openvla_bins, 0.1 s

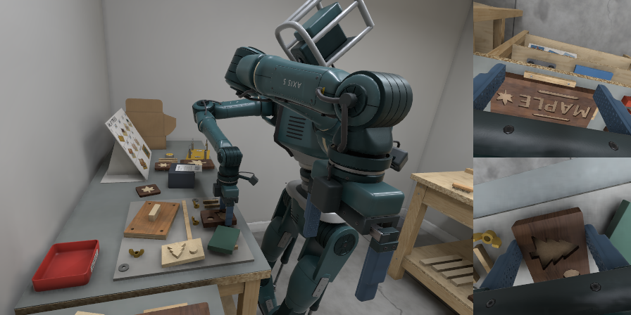R -38 194 856, -8 94 33, 27 33 -90, 76. L 134 134 348, -7 95 32, 27 33 -91, 110. Base. Camera 498, 7 -94 -32

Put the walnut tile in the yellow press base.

128 123 126 128 128 128 152 128 128 128 128 128 128 255 128 128 128
